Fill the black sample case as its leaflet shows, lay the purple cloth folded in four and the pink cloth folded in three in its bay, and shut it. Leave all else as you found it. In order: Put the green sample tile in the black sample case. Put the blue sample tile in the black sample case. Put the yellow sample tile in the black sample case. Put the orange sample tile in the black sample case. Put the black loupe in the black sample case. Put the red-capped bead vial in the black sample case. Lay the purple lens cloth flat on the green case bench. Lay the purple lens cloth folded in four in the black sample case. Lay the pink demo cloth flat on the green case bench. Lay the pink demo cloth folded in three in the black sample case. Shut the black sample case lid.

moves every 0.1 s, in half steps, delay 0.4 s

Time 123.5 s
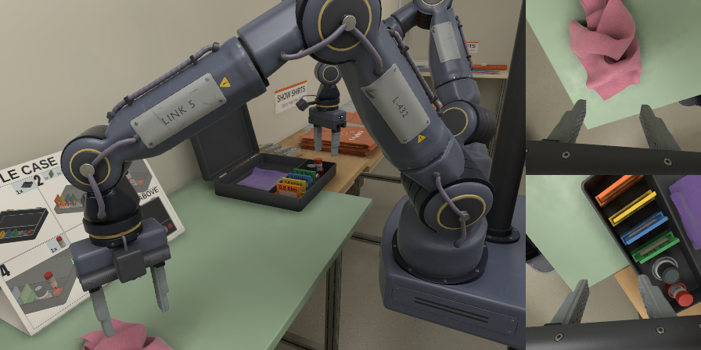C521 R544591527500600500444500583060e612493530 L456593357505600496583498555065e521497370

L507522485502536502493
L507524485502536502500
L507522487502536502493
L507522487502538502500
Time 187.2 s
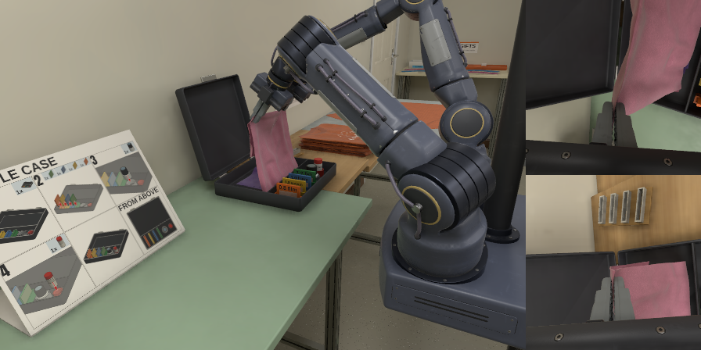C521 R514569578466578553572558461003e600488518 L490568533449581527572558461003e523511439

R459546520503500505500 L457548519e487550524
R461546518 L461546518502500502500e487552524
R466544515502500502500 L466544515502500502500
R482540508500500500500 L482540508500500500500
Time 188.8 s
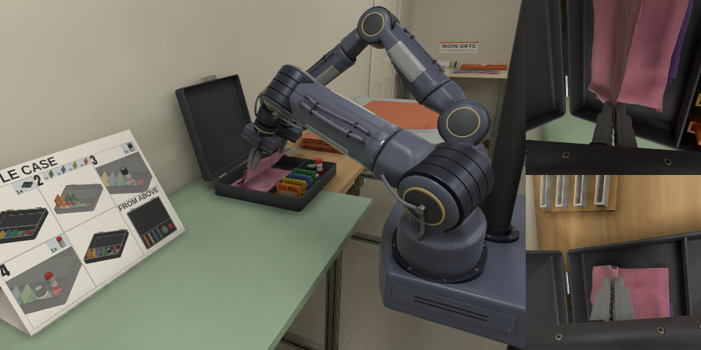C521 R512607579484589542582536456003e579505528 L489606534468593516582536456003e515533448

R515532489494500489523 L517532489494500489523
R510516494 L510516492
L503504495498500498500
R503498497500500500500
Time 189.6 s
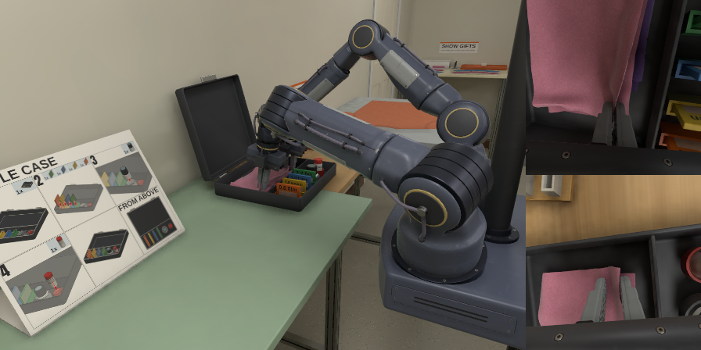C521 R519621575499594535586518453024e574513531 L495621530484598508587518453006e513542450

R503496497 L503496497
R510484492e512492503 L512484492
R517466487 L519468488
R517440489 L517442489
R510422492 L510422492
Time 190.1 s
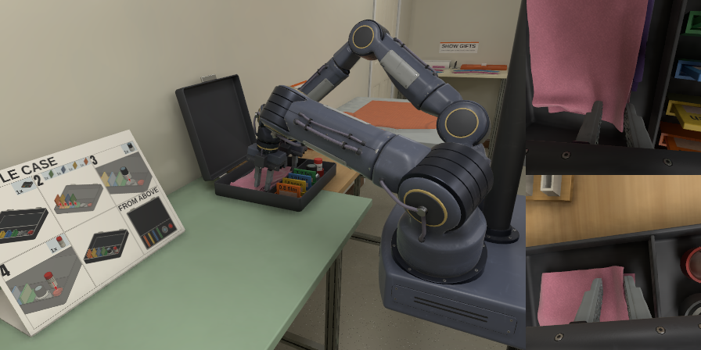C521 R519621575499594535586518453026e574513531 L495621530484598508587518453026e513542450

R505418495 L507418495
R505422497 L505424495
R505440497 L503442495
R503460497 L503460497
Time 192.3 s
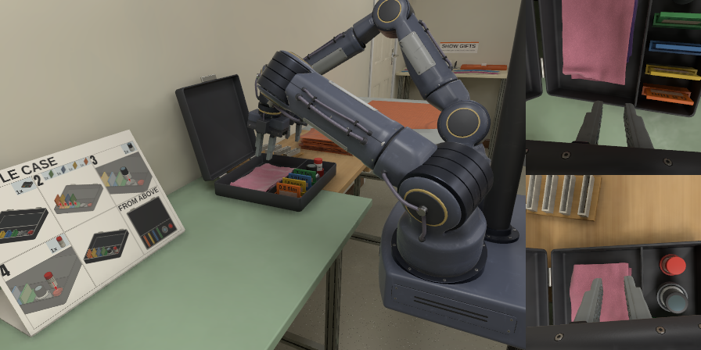C521 R522592573496592539590520461026e587499526 L498592522484598508586518453026e513525441

R489448494518468502500 L500488414500466492510
R485448493518466502500 L501492412500464492500e495474431
R485450493516468500500 L501494412499464494504e498476432
R483452494516468500500 L502494415499464494500
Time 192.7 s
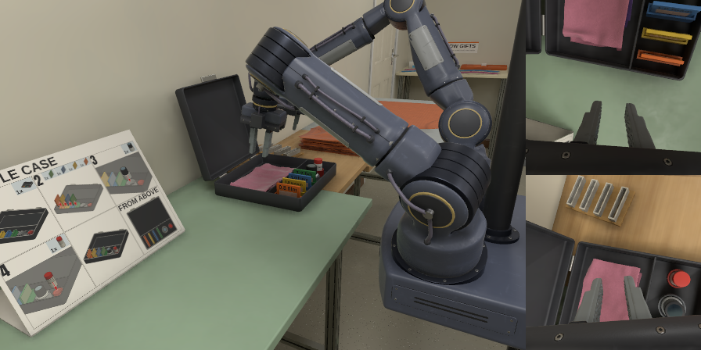C521 R519581572485586548596524487026e593494522 L495584503484598507591517463034e509515424

R480452496518468502500 L502494415500464492504
R479454495518468502500 L502494415500464492500
R474454496518468502510 L502494415499464494505
R468450497518468502500 L502494416499464494500
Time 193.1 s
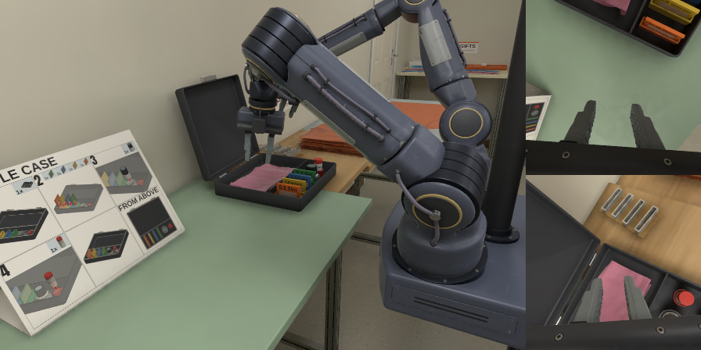C521 R516570571472580554596524514026e599489519 L495582485488599504599512489042e508508408

R457444499518468502528 L502494415502464492504
R442440502516468500500e493508515 L502492415502464492500
R430440503516468500540e481516522 L504492417499466494503
R419442507518468502528 L503494423499468494500
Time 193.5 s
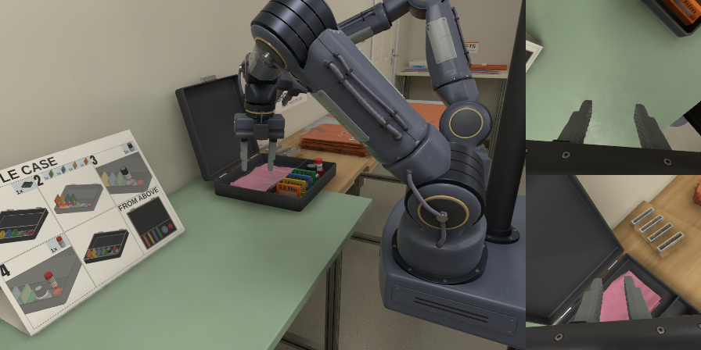C521 R510560570457572555589522540026e604487517 L495581466492600501598507517051e513501393

R414444508518468502531 L502496433499472494500
R412446509518466502500 L503496449499478496500
R414448508518468502517 L503496466498486498500
R420450509518470504500 L502498482
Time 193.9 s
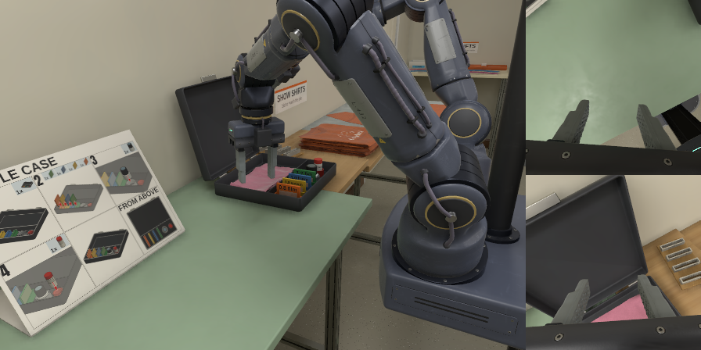C521 R496548571444565552576515563066e603489520 L495580448497600501590502543058e522495380

R429456505514474503507 L501498494500498500500
R450468505510480500500
R467478503508486502500
R485488501
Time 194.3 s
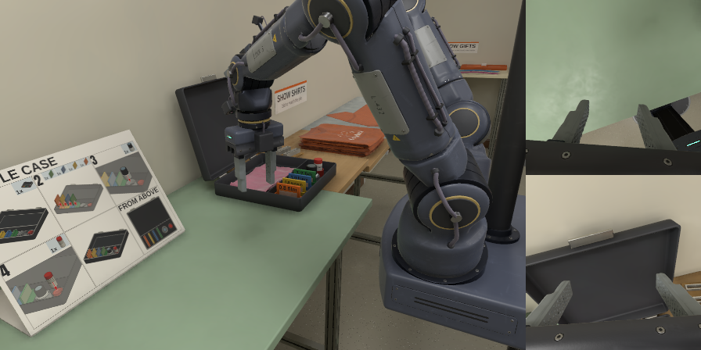C521 R476536573432558545558506581103e594495525 L495579438500600500583500555058e529491373

R498494498502498500500
hold
hold
hold
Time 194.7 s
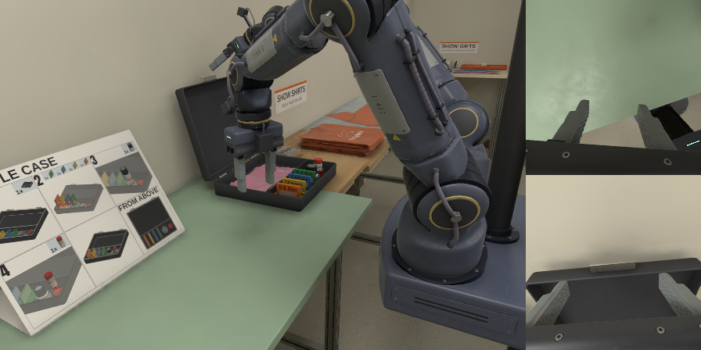C521 R466530574426555539547500588110e586502529 L495579438500600500583500555058e529491373

hold
hold
R502498500
L502500500
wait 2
L502498498
R498504502
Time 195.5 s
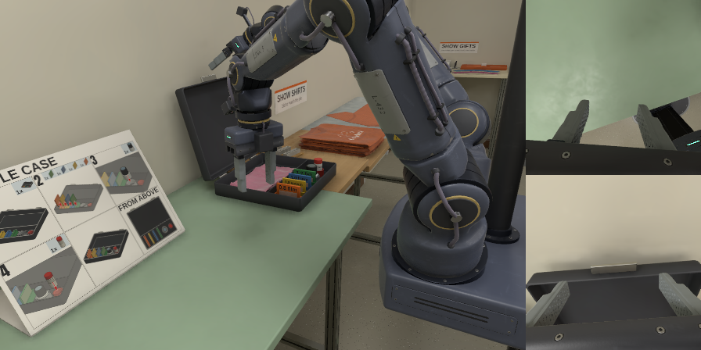C521 R466530574426554539547500588110e585503530 L495579438500600500583500555058e529491373

R486512507
R472520514
R465524519500500502500
R463526519
R463526519
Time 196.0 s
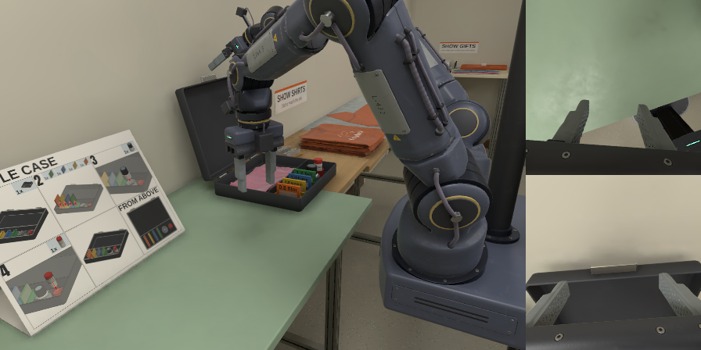C521 R465531574426555539547500588110e585503530 L495579438500600500583500555058e529491373

R468522516
R477516511
R488508508
R498502502
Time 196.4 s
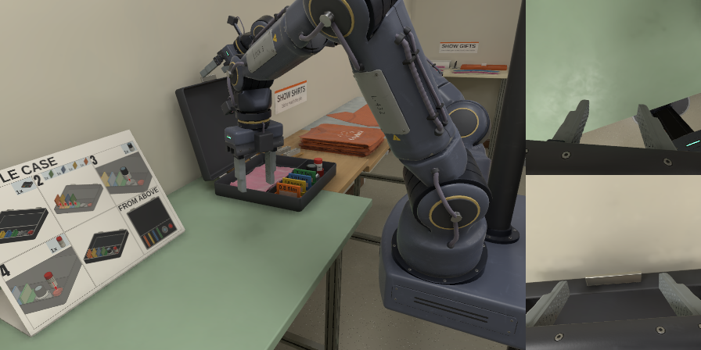C521 R457537579426554539546501589110e576510531 L495579438500600500583500555058e529491373

hold
hold
R504498501502500500460
R502498500502500500460
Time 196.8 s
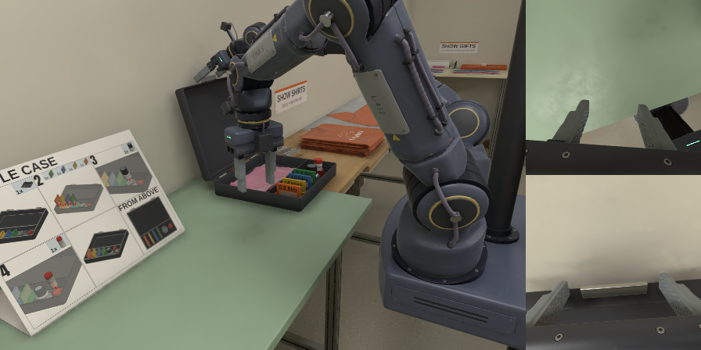C521 R452540581426554539547500589110e569517531 L495579438500600500583500555058e529491373

R502498498500500500460
R503498497500500500460
R504498499500500500467
hold
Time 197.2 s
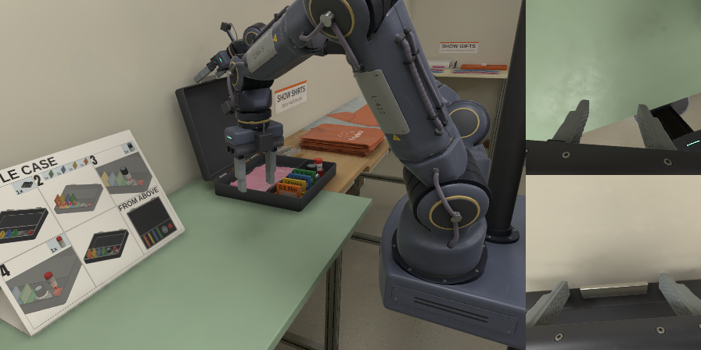C521 R452540581425554539546500589110e569517531 L495579438500600500583500555058e529491373

hold
hold
hold
hold
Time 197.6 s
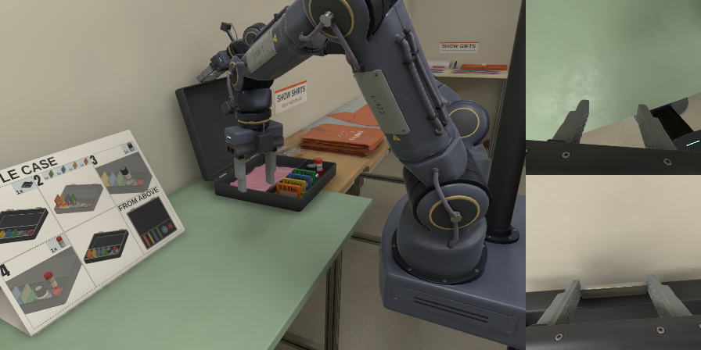C521 R452540581426554539547500588080e569517531 L495579438500600500583500555058e529491373

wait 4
R523492489497500497500
R544486477493500492500
R558484470492500488500
R560486468491500486500
R565490465491500486500e547464502
R572492462491500484500
R581496458490500481500
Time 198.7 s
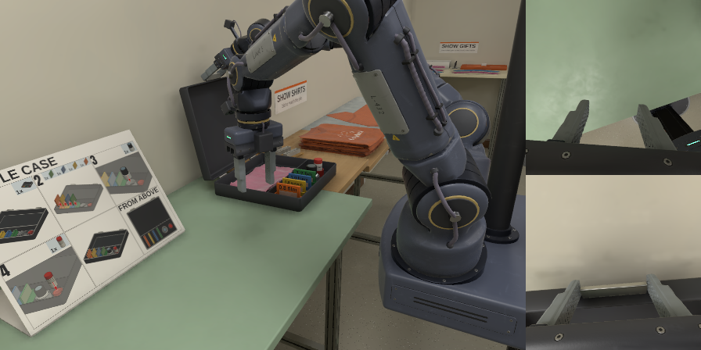C521 R458539578427557538547500588080e574513531 L495579438500600500583500555058e529491373

R584502455488500481500
R588508454488500479500
R590514452488500479500
R591522450488500479500
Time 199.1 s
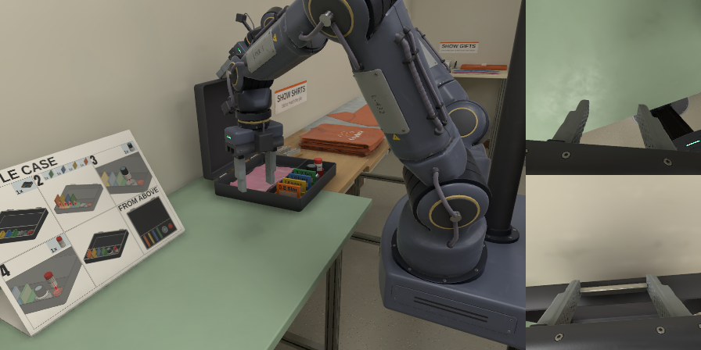C521 R472537571434566535547500588079e585503530 L495579438500600500583500555058e529491373

R595528449488500479500
R593536451488500479500
R595544449486500479500
R591552450488500479500
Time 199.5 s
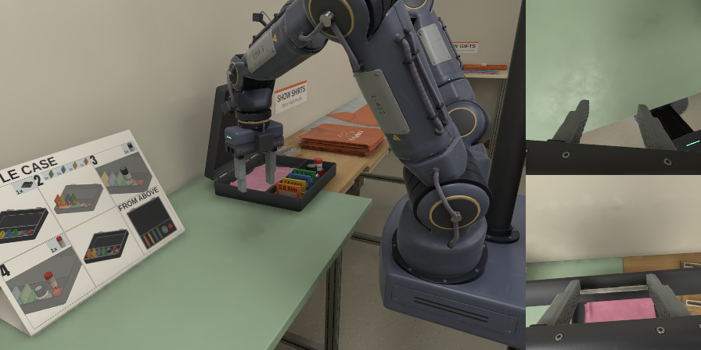C521 R491540561444577530547500588079e599495527 L495579438500600500583500555058e529491373

R588558452488500479500
R584566455488500479500
R577570457488500481500
R570574462490500481500
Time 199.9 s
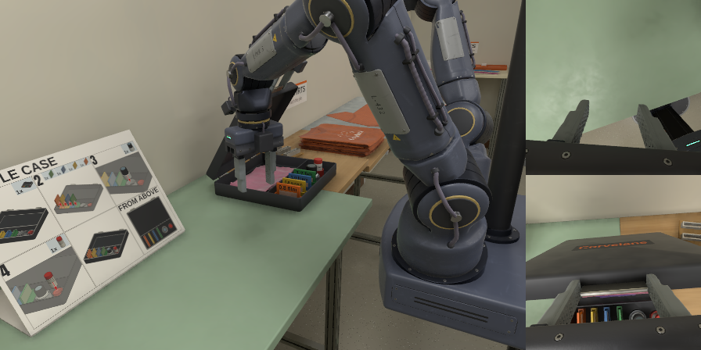C521 R510549551455586524547500588080e612489522 L495579438500600500583500555058e529491373

R565578465490500481500e504504509
R560586468488500481500
R551588472490498481500
R544588477490500481500
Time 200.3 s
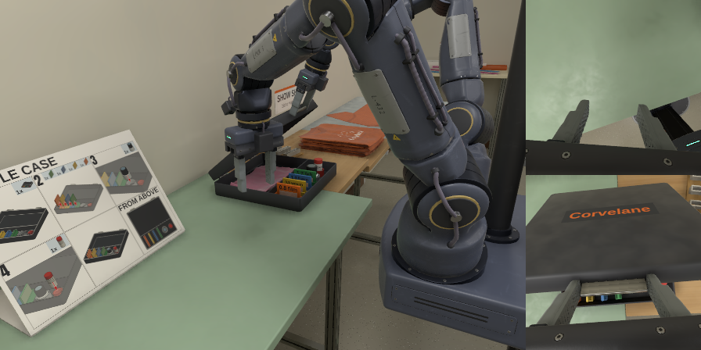C521 R527565542467593518547500588080e619486518 L495579438500600500583500555058e529491373

R537586479490500481500
R528580484491500486500
R523574489492500488500
R517570489494500489500
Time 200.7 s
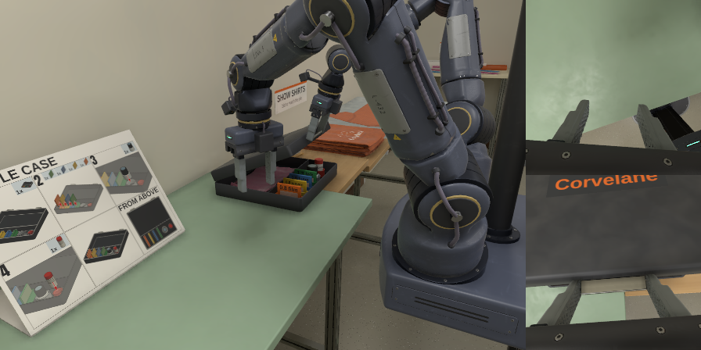C521 R538583536476596513547500588079e620486520 L495579438500600500583500555058e529491373

R514566491494500490500
R512558492493500492500
R510550494495498493520
R507530495
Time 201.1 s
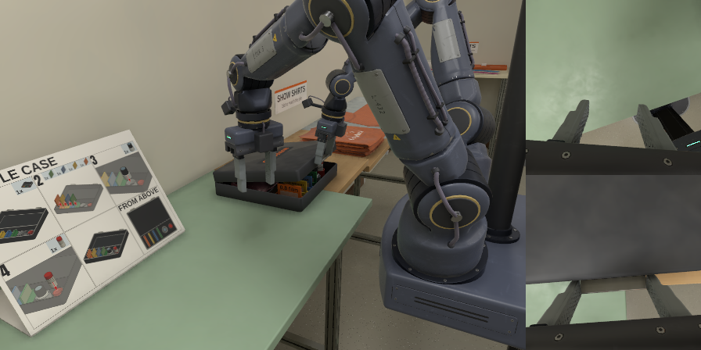C521 R543601533484598508547500588080e613490525 L495579438500600500583500555058e529491373

hold
hold
hold
hold
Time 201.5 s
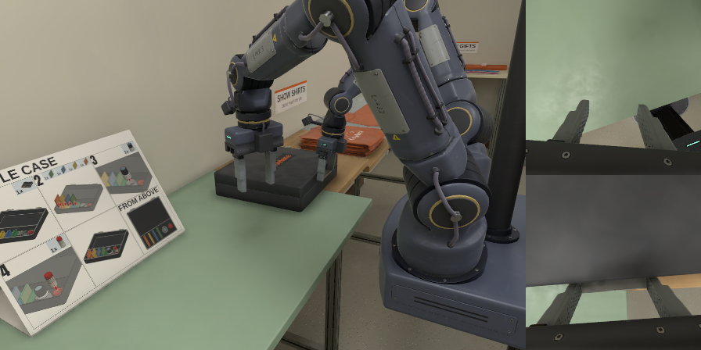C521 R545612532488599507547500588080e605495530 L495579438500600500583500555058e529491373

hold
hold
hold
hold
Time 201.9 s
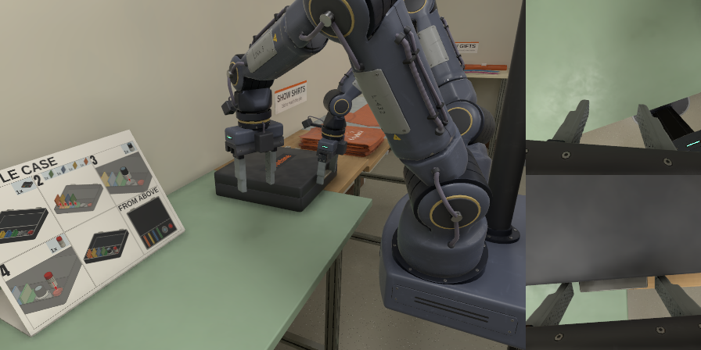C521 R545613532489599505546500589100e604496531 L495579438500600500583500555058e529491373

R498500502
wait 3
R503480497
R505460495
R511438494
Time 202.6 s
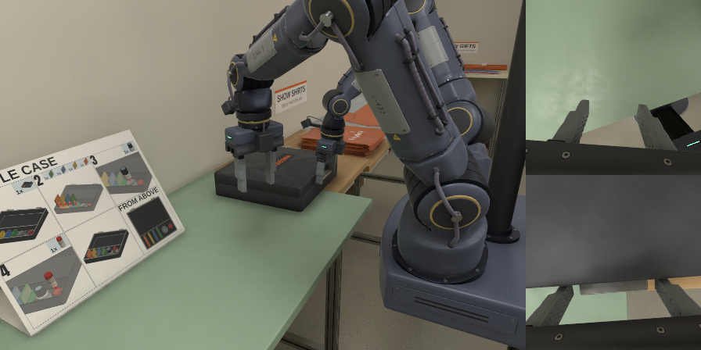C521 R545613532489599505546500589100e603496531 L495579438500600500583500555058e529491373

R516422493
R519416490
R521416490
R519428490
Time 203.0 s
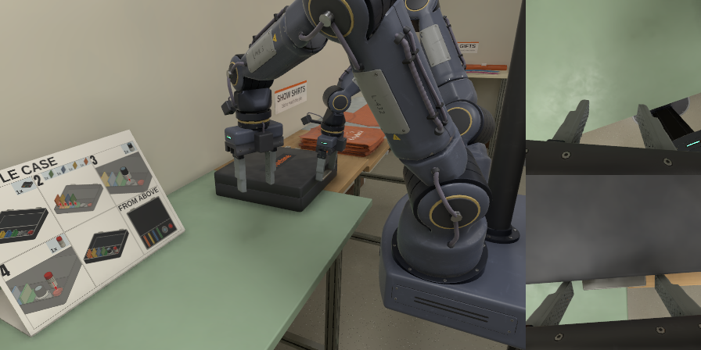C521 R545609532489599506546500589100e606494530 L495579438500600500583500555058e529491373

R516440491
R512454492
R509468496
R505484497
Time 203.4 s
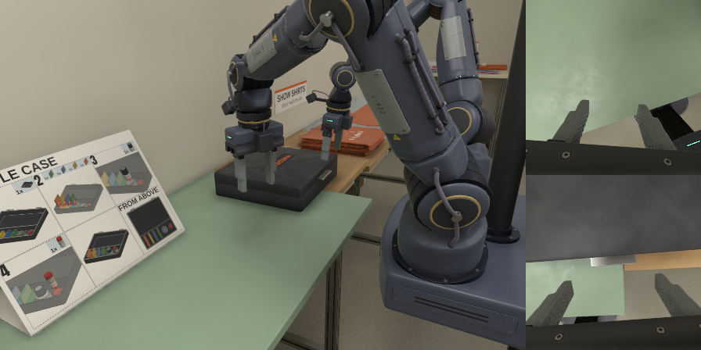C521 R549592530489599506546500589100e619487521 L495579438500600500583500555058e529491373

hold
hold
hold
hold
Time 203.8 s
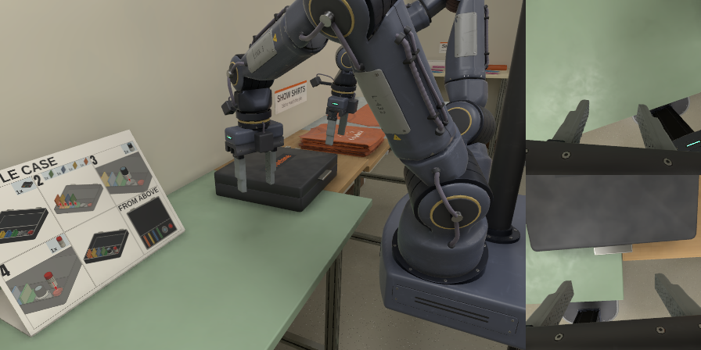C521 R551581529489599506546500589100e625484515 L495579438500600500583500555058e529491373

hold
hold
hold
hold
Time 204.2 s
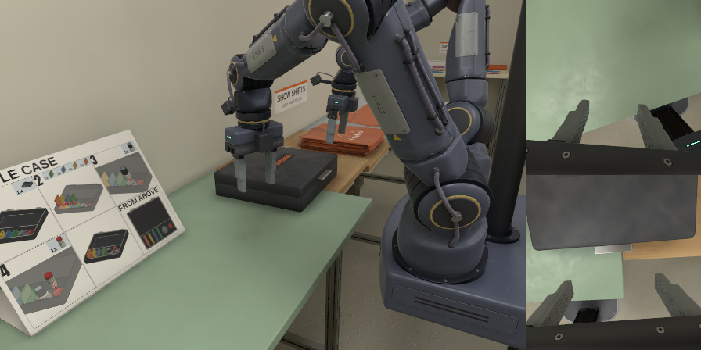C521 R551581528489599505546500589100e626484515 L495579438500600500583500555058e529491373

hold
hold
hold
hold
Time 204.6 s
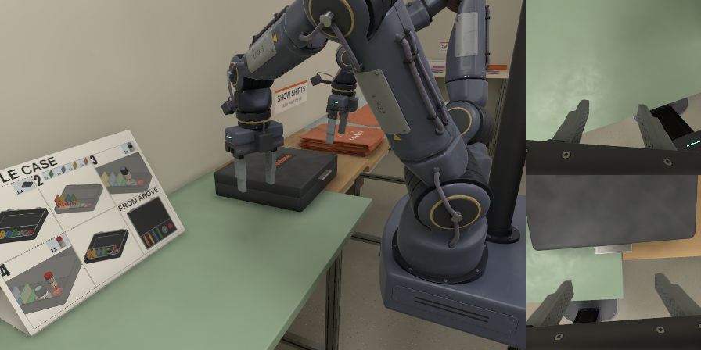C521 R551581528489599505546500589100e626484515 L495579438500600500583500555058e529491373

done
